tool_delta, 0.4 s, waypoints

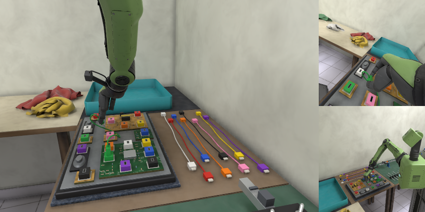R -198 262 657, -29 96 -1, -28 -8 96, 7, tips 16 33 124, 15 63 126, 7 45 62, -10 44 55. Base. Camera 359, 0 32 95, 100 1 0

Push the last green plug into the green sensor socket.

R513475471501529485493t501507498i501492498r500500500 B500500500
